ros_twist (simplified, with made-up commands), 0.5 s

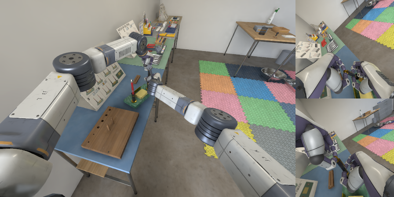R 800 154 897, 57 70 -44, 77 -63 0, 1, tips 17 34 106, 19 55 108, 7 45 62, -10 43 56, -22 42 50. L 797 151 955, -3 1 -100, -98 21 3, 0, tips 18 -34 106, 18 -56 108, 6 -43 69, -10 -40 61, -21 -39 55. Head 12 44. Camera 130 17 1350, 71 15 -69, 20 -98 0

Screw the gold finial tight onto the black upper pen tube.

right_twist: {linear: {x: 0.000, y: 0.000, z: 0.000}, angular: {x: 0.00, y: 0.00, z: 0.00}}
right_gripper: {position: 0.000}
right_thumb: {thumb_x: 0.001, thumb_y: 0.001, thumb_z: -0.002}
right_index: {index_x: 0.000, index_y: 0.000, index_z: 0.000}
right_middle: {middle_x: 0.000, middle_y: 0.000, middle_z: 0.000}
right_ring: {ring_x: 0.000, ring_y: 0.000, ring_z: 0.000}
right_little: {little_x: 0.000, little_y: 0.000, little_z: 0.000}
left_twist: {linear: {x: 0.000, y: -0.002, z: 0.001}, angular: {x: -0.02, y: 0.00, z: -0.66}}
left_gripper: {position: 0.001}
left_thumb: {thumb_x: -0.004, thumb_y: 0.040, thumb_z: 0.021}
left_index: {index_x: -0.009, index_y: -0.037, index_z: 0.023}
left_middle: {middle_x: 0.000, middle_y: 0.000, middle_z: 0.000}
left_ring: {ring_x: 0.001, ring_y: 0.000, ring_z: 0.002}
left_little: {little_x: -0.001, little_y: 0.000, little_z: 0.000}
head: {pan: 0.00, tilt: 0.00}
